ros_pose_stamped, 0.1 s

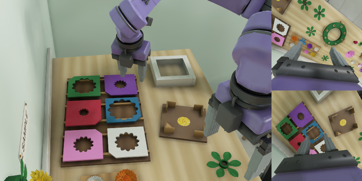R 517 -309 173, -18 -15 -97, -65 76 1, 47. L 561 107 314, 0 0 -100, 0 100 0, 94. Base. Camera 893 322 747, -40 -64 -66, -87 50 4
right_pose: {position: {x: 0.5167, y: -0.3085, z: 0.1733}, orientation: {x: 0.343, y: -0.932, z: 0.037, w: 0.112}}
right_gripper: {position: 0.0473}
left_pose: {position: {x: 0.5608, y: 0.1068, z: 0.3142}, orientation: {x: 0.000, y: 1.000, z: 0.000, w: 0.001}}
left_gripper: {position: 0.0940}
base: {forward: 0.0000, left: 0.0000, turn_left: 0.000}

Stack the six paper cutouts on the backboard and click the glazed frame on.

right_pose: {position: {x: 0.5741, y: -0.3401, z: 0.1289}, orientation: {x: 0.459, y: -0.874, z: 0.074, w: 0.140}}
left_pose: {position: {x: 0.5607, y: 0.1068, z: 0.3142}, orientation: {x: 0.000, y: 1.000, z: 0.000, w: 0.000}}
